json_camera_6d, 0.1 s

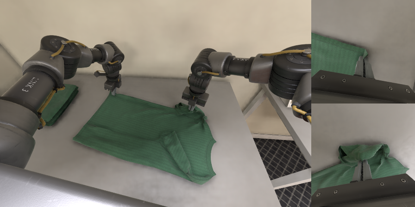R 187 22 709, 4 58 81, 87 38 -31, 3. L -259 -67 839, -19 58 79, 29 -73 61, 3. Base. Head 12 50. Camera 633, 0 -64 -77
{"right": {"position": [0.187, 0.022, 0.709], "rotation": [0.485, -0.725, 0.490, 0.874, 0.375, -0.310], "gripper": 0.003}, "left": {"position": [-0.259, -0.067, 0.839], "rotation": [-0.935, -0.352, 0.029, 0.295, -0.733, 0.614], "gripper": 0.003}, "base": [0.000, 0.000, 0.000], "head": [0.209, 0.873]}

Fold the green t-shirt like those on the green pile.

{"right": {"position": [0.188, 0.021, 0.709], "rotation": [0.485, -0.724, 0.490, 0.873, 0.375, -0.311], "gripper": 0.003}, "left": {"position": [-0.259, -0.068, 0.839], "rotation": [-0.935, -0.352, 0.029, 0.295, -0.732, 0.615], "gripper": 0.001}, "base": [0.000, 0.000, 0.000], "head": [0.209, 0.872]}
